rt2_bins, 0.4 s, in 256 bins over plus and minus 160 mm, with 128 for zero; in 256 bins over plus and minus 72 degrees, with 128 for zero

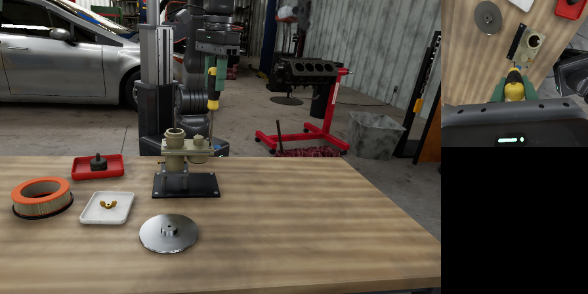R 397 -282 295, 1 -1 -100, -97 24 -1, 32. Base. Camera 862 -846 439, -56 73 -39, 77 63 7

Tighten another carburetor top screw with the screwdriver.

0 130 127 128 128 128 41 204 128 128 128
